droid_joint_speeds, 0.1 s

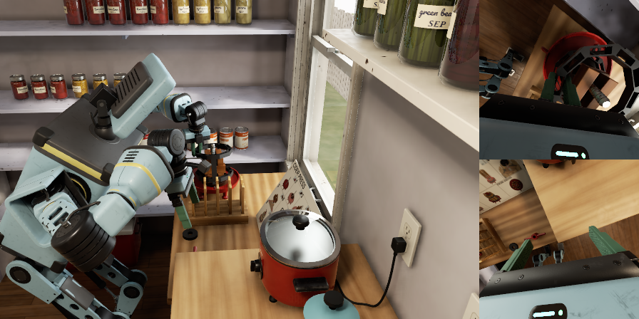R joints 146 53 -81 120 -76 102 -111, 443 -234 370, 26 0 -97, 0 -100 0, 110. L joints 117 95 -80 130 -90 101 153, 333 459 197, -5 12 -99, 88 47 2, 17. Torso joints 340. Base. Camera 638 -1146 1004, -6 89 -46, 100 8 1

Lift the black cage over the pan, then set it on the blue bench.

[0.00, 0.00, 0.00, -0.01, -0.01, 0.00, -0.01, 0.00, 0.00, -0.17, 0.03, -0.07, 0.02, 0.19, 0.15, 0.92, 0.000, 0.000, 0.000, 0.00]
